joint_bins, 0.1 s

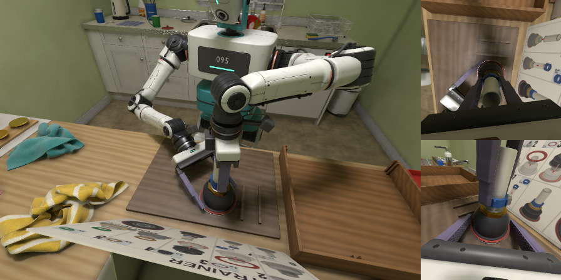R joints 47 19 -63 99 -136 38 8, 524 141 846, 44 79 -41, 87 -49 0, 112. L joints 113 27 -108 80 -69 86 165, 524 147 928, 0 0 -100, 90 44 0, 51. Torso joints 270. Base. Camera 847 240 1357, -70 -28 -66, -39 92 3

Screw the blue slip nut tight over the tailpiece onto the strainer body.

128 128 128 128 128 128 128 204 125 128 132 127 125 131 89 82 128 128 128 128
